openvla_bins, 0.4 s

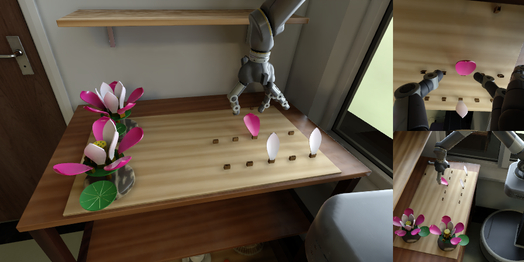R 188 -81 767, -1 79 61, 98 -12 18, 71, tips 0 -48 176, 30 122 159, 0 46 178, -30 124 157. Camera 488, 2 -82 -57

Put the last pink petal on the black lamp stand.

142 125 135 128 130 127 120 128 128 128 128 128 128 128 128 128 128 128 128
